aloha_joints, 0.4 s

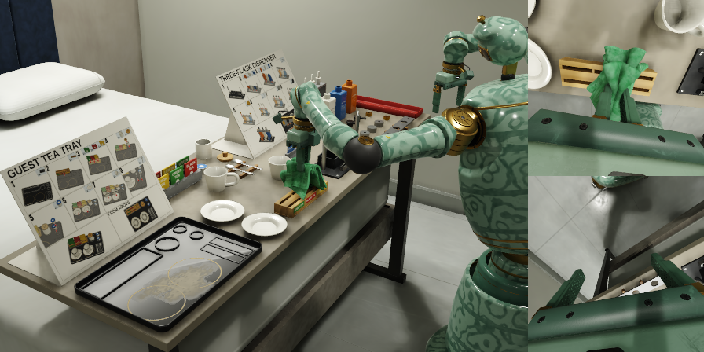R joints 133 38 -96 119 -103 108 -135, 452 -134 155, 0 0 -100, 0 100 0, 110. L joints -46 89 76 106 138 -127 76, 435 510 108, 1 0 -100, 27 -96 0, 15. Torso joints 157. Base. Camera -886 1597 903, 73 -52 -44, -58 -81 0
[-0.799, 1.550, 1.326, 1.849, 2.400, -2.215, 1.324, 0.13, 2.314, 0.668, -1.680, 2.074, -1.804, 1.884, -2.359, 1.00, 0.157, 0.000, 0.000, 0.000]

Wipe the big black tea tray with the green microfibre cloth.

[-0.688, 1.610, 1.381, 1.782, 2.664, -2.511, 1.538, 0.07, 2.313, 0.668, -1.680, 2.074, -1.804, 1.883, -2.359, 1.00, 0.157, 0.000, 0.000, 0.000]
